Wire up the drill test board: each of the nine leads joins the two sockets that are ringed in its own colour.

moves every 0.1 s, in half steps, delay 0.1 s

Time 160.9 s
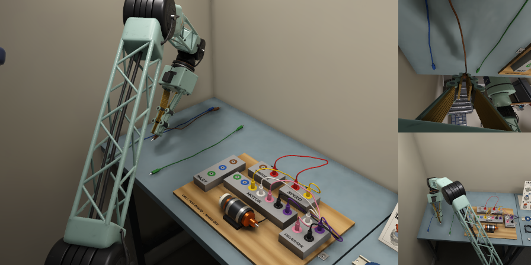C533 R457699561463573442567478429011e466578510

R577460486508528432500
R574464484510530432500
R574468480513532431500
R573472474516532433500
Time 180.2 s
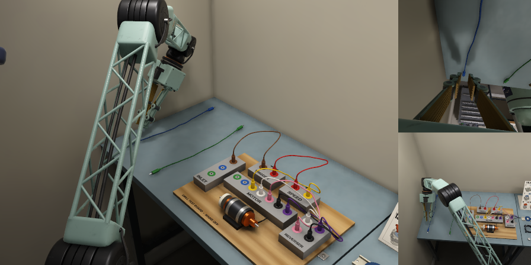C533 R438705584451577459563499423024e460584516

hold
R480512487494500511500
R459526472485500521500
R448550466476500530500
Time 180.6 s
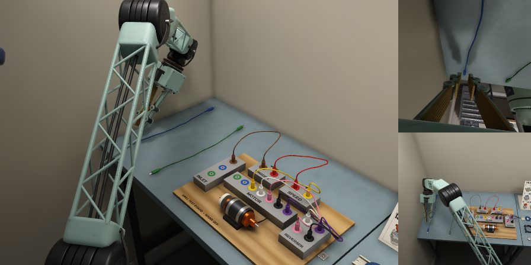C533 R435706582447573458563501422024e461585516

R450560465473500535500
R466562477480500525500
R482546487488500512500
R493522493
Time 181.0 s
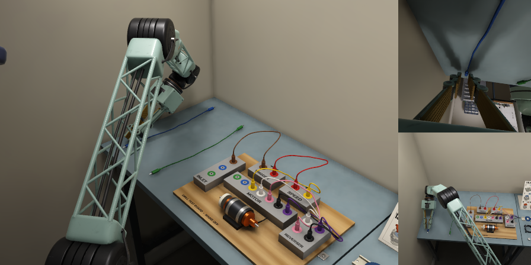C533 R426717577435556448563500422024e463600525

R498510498
hold
hold
R500500500500500500476
R500500500
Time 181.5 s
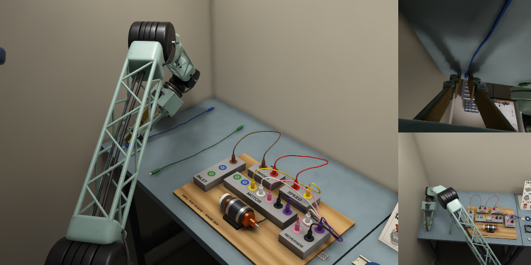C533 R426719576435555447563500422024e463604527

hold
hold
hold
hold
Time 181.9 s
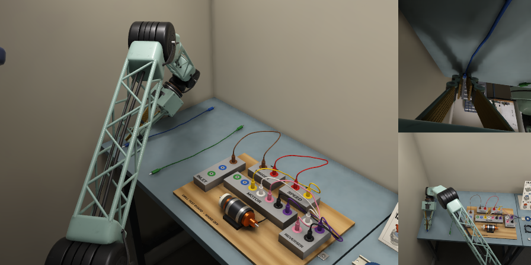C533 R426719576435554447563500422011e463604527

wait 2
R504476497502500498500
R509450495503502493500
R528422487505506479500
R550412482502510461500
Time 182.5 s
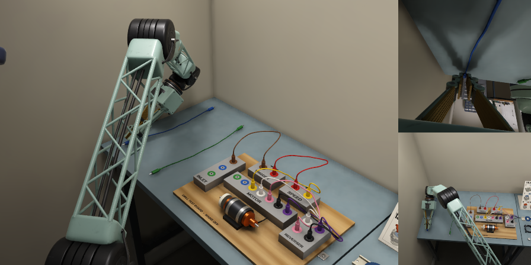C533 R426714576435556448563500422011e463599525

R571418475498516446500
R581436471496520434500
R580450469495522430500
R574454468496524426500
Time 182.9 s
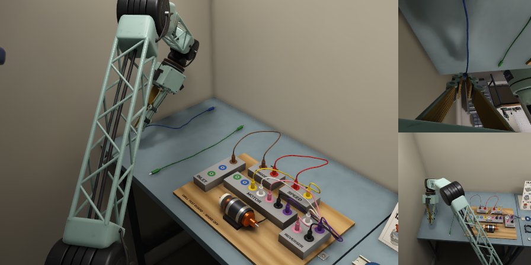C533 R440699571451574455548480415011e461575509

R568458469500524425500
R564460468507524426500
R565464463511526427500
R564468458515526429500
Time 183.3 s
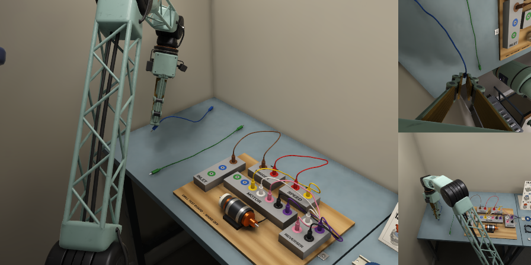C533 R454690564484591461516464408011e453556494

R566476453518526432500
R567482447520526434500
R573490438523524440500
R576494431526522447500
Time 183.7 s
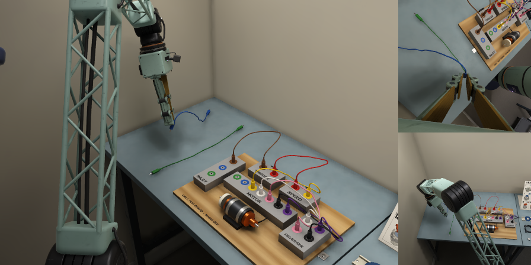C533 R468685554520594472481476405011e444542477

R587500420525522456500
R596504414523522464500
R604506415514522475500
R608508416506524485500
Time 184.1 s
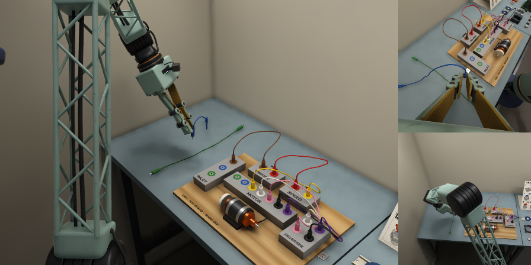C533 R486684538546587484462503408011e442533463

R595530435495522493500
R576556454488516498500
R545566477486510498500
R519554491488504498500
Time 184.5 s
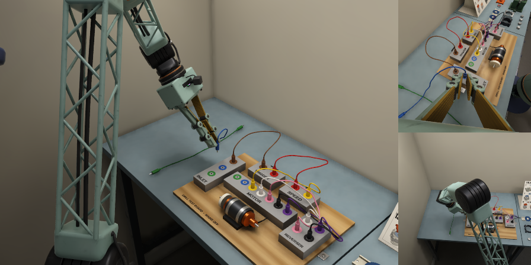C533 R506690523547585477449505414011e451533462

R502532500
hold
hold
hold
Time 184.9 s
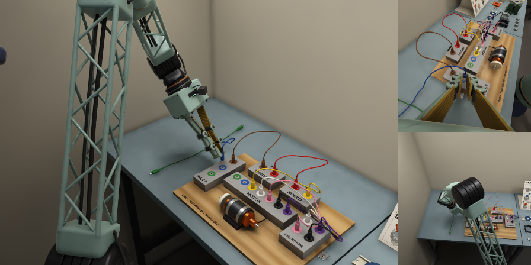C533 R508698522548583471448500415011e453538470

R500502500
hold
hold
hold
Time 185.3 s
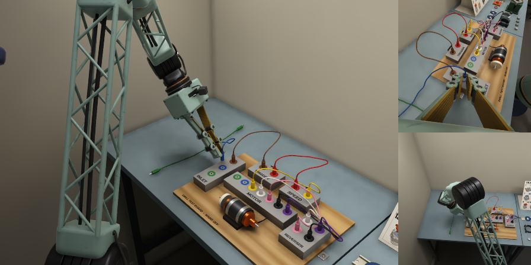C533 R508698522547583472448501415011e453538470

R500514500
R500528500
R502534502
R500528500
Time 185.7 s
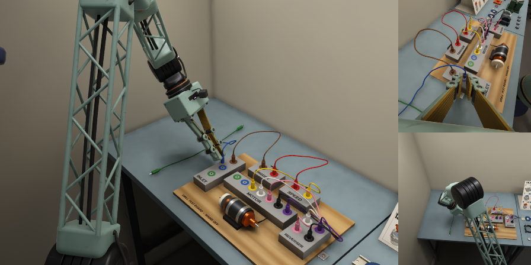C533 R508702522547583471448500415011e454539472

R500514500
hold
R500502500
hold
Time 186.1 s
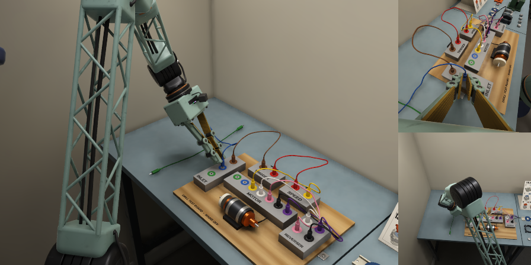C533 R508704522548583472448501415011e454541474

hold
R500510500
R500520500
R500526500
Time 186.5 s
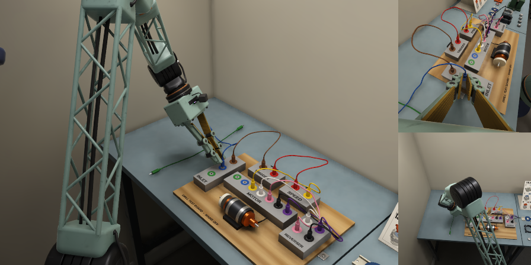C533 R508705522548583472448501415011e454541475

R500526500
R500522500
hold
hold
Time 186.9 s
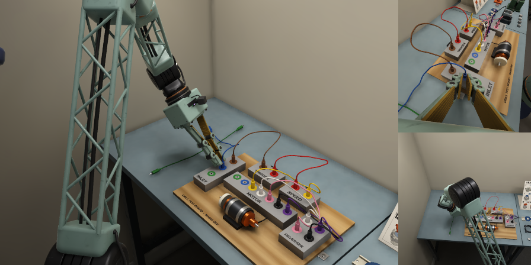C533 R508706522549582471448501415011e454543477

R500506500
R500498500
R500494500
hold
R500496500
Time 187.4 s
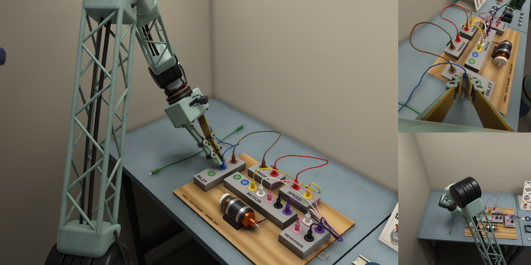C533 R508706522547584472448500415011e454542475

hold
R500500500500500500500
hold
hold
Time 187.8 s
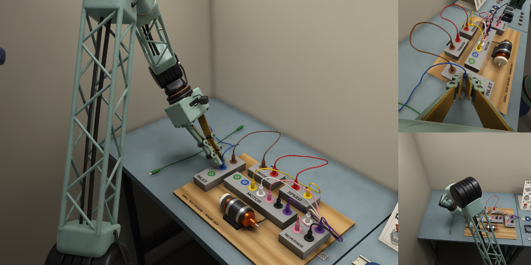C533 R508706522547584472448501415011e455542475

hold
R500500500500500500519
hold
hold
hold
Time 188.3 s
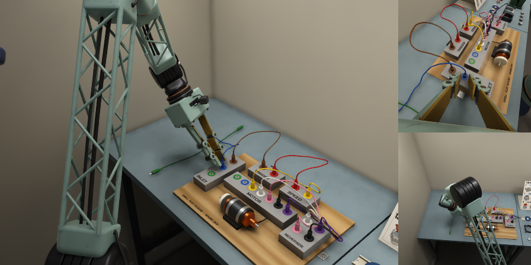C533 R508706522547584472448501415031e455542475

R498498500
R485484508502498498500
R469464519506494497500
R453436534513498508500
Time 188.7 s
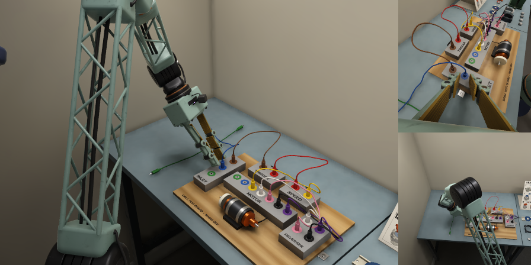C533 R506704523548584473449502414031e454541474

R447416547523504521500
R463416548530514536500
R483428547534522547500
R506444550536524551500
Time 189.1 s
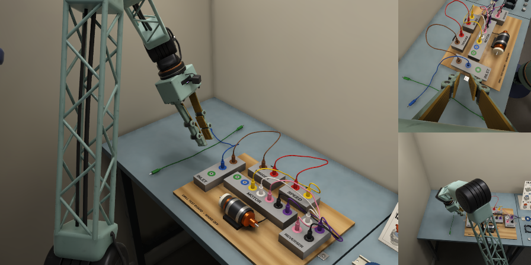C533 R497688533533593486444508418031e451532460

R516458550536524551500
R524472551538524547500
R532488552537524543500
R532496548537524541500
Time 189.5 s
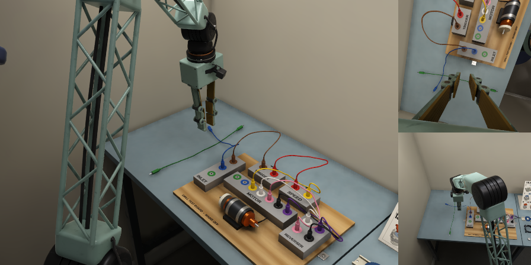C533 R500680543500600507428505431031e462527448

R534506547538524537500
R532512548537524531500
R528518546534522525500
R525526545532522521500
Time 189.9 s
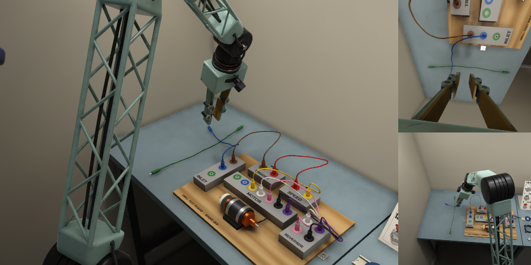C533 R506682553480592532417502444031e474529446

R519530546529524518500
R515536546526524514500
R512546551524524510500
R510556551521524507500
